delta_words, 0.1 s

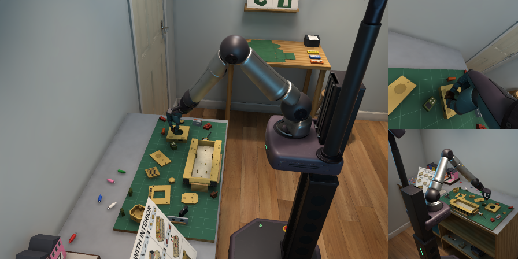R -96 896 1275, 0 100 0, -67 0 74, 8, tips 15 30 124, 16 61 126, 6 45 63, -10 43 56, -22 42 51. Base. Camera 1010, 0 58 82, 100 0 0

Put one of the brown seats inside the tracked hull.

R right 14 near 28 ccw 12 close 8t501516496i503483494m500500500r500500500l501500500 B500500500
